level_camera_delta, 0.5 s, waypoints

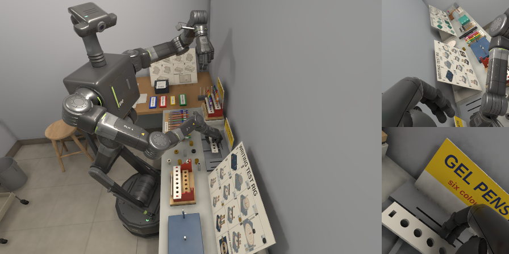R 99 888 839, 3 100 -1, 99 -3 13, 32, tips 15 23 124, 23 70 125, 6 70 125, -9 40 60, -21 40 54. L 34 441 930, -2 100 -5, -24 4 97, 13, tips 15 -33 125, 23 -61 126, 6 -61 125, -10 -40 66, -21 -39 60. Base. Camera 928, -3 67 74, 100 4 0

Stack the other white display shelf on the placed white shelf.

R500486501500500500485t501511498i500495499m500494499r499502497l500501498 L500500500500500500501t500500500i500500500m500499500r500499499l500500500 B501500499
